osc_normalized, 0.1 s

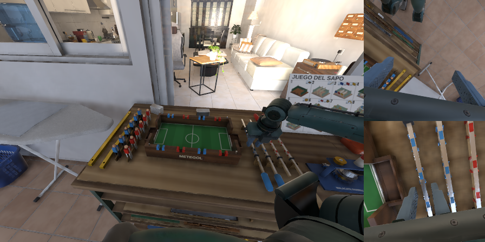R 359 -473 47, 17 -10 -98, -48 -88 0, 26. L 266 231 394, 0 0 -100, 0 100 0, 110. Base. Head -22 38. Camera 109 -33 483, 73 -30 -61, -37 -93 0

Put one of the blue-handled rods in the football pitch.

[0.002, -0.001, -0.007, 0.000, 0.000, 0.000, 0.52, 0.000, 0.000, 0.000, 0.000, 0.000, 0.000, -1.00, 0.000, 0.000, 0.000, 0.000, 0.000]
